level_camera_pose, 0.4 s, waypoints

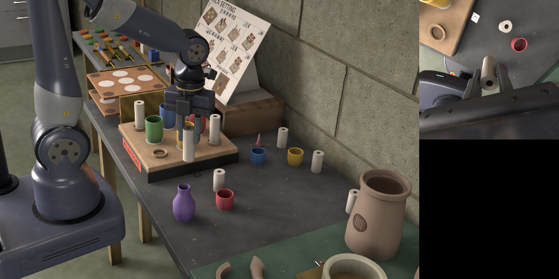R -31 582 1046, 0 100 -1, 96 0 -30, 28. Base. Camera 760, 1 49 87, 100 -3 0
R492646511500600499596500470028 B500500500

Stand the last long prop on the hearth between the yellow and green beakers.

R474650539500600500600500498023
